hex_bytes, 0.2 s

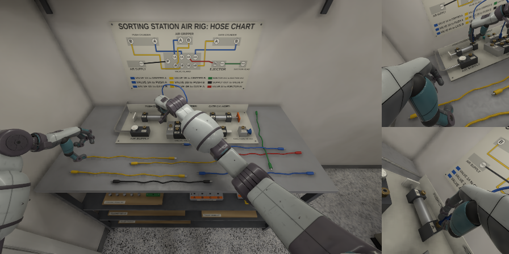R -164 583 728, -6 89 45, -63 -38 68, 0, tips 19 53 151, 37 69 155, 7 60 153. L -458 547 407, 26 96 5, -1 6 -100, 35, tips 24 -20 140, 23 -97 141, 8 -54 93. Base. Head 0 45. Camera 664, 0 71 71, 100 0 0

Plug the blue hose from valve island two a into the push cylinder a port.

8047FC80C800800800FFF800800800800800800800800800800800800800800800B42800800800800800800800800800800800800800800
